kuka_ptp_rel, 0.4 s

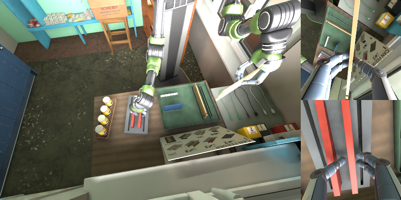R joints 34 21 73 -36 -89 -99, 481 -556 855, 1 7 -100, 43 90 7, 24, tips 0 -21 145, 12 20 147, -12 20 147. L joints -30 55 80 -17 -99 -144, 667 -113 1246, -1 -18 -98, 98 17 -4, 3, tips 0 11 145, 12 -9 146, -12 -9 146. Torso joints 697. Base. Camera 825 -587 1734, -42 14 -90, 39 92 -4

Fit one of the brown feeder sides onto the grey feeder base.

R: PTP_REL {A1 -2.70, A2 -4.02, A3 13.95, A4 -0.19, A5 -6.03, A6 -4.05}
R: GRIP(26.1)
L: PTP_REL {A1 -0.22, A2 -6.12, A3 -6.70, A4 -6.39, A5 -5.10, A6 20.84}
L: GRIP(0.0)
